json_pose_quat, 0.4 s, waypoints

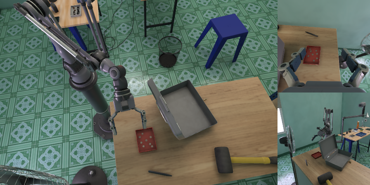R 464 -124 134, 58 -54 -60, -67 -74 2, 106. Camera 618 -228 819, -29 34 -89, 81 58 -5
{"arm": {"position": [0.464, -0.124, 0.134], "rotation": [0.168, 0.836, -0.320, 0.413], "gripper": 0.106}}

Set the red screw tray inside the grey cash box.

{"arm": {"position": [0.490, -0.117, 0.100], "rotation": [0.170, 0.829, -0.319, 0.427]}}
